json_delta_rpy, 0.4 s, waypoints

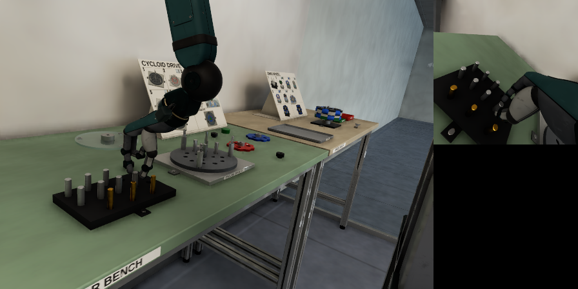R 438 87 55, 3 8 -100, 100 7 3, 11, tips 15 29 124, 15 65 126, 6 44 74. Base. Camera -18 490 297, 53 -81 -27, -81 -57 12

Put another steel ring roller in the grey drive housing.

{"arm": {"position": {"x": 0.0, "y": 0.0, "z": -6.0}, "rotation": {"roll": 0.1, "pitch": 0.0, "yaw": -0.1}, "thumb": {"thumb_x": 0.2, "thumb_y": 0.4, "thumb_z": 0.0}, "index": {"index_x": -0.5, "index_y": 0.3, "index_z": -0.1}, "middle": {"middle_x": 0.4, "middle_y": -0.6, "middle_z": -0.5}}}
